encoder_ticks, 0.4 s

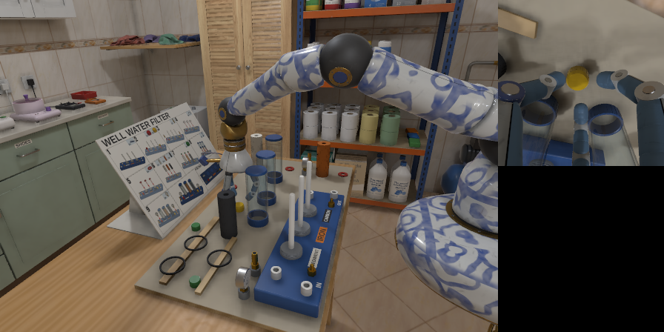R joints -13 61 -34 68 34 61 77, 644 -45 856, -1 0 -100, -17 -99 0, 41, tips 0 -28 147, 25 14 147, -24 14 147. Torso joints 541. Base. Camera 304 675 1308, 35 -84 -41, -93 -37 -4
1896,2739,1663,2823,2432,2743,2923,41,0,-28,147,25,14,147,-24,14,147,541,0,0,2048

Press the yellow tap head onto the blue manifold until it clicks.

1889,2750,1668,2840,2435,2714,2923,41,0,-29,147,25,14,147,-25,14,147,541,0,0,2048
